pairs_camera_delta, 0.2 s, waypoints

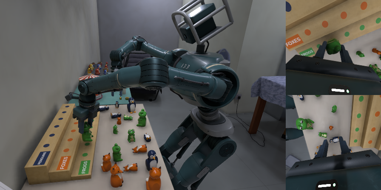R -147 -7 1007, -3 97 22, -94 4 -33, 36. L -257 147 799, -20 86 46, 46 -34 82, 43. Base. Camera 558, 3 -92 -38

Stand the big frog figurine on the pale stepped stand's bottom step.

R: position x=+11 y=+84 z=+5 rotation rx=-3.0 ry=+20.0 rz=+4.0 | L: position x=-2 y=+3 z=+1 rotation rx=-0.2 ry=-0.4 rz=+0.0 grip=-10 | base forward=+0 left=+0 turn_left=+0.0
